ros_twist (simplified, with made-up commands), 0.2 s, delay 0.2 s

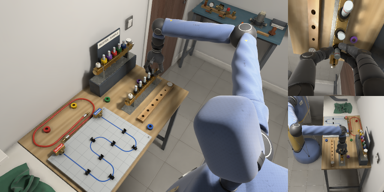R 791 -540 132, -1 0 -100, 93 36 -1, 13, tips 0 -18 176, 15 16 178, -15 18 178. Camera 84 301 1118, 45 -49 -75, -67 -74 9

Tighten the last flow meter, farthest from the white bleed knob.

twist: {linear: {x: 0.000, y: 0.003, z: -0.002}, angular: {x: 0.00, y: 0.00, z: -0.49}}
gripper: {position: 0.000}
thumb: {thumb_x: 0.000, thumb_y: 0.023, thumb_z: -0.015}
index: {index_x: 0.000, index_y: -0.021, index_z: -0.010}
middle: {middle_x: 0.000, middle_y: -0.018, middle_z: -0.010}
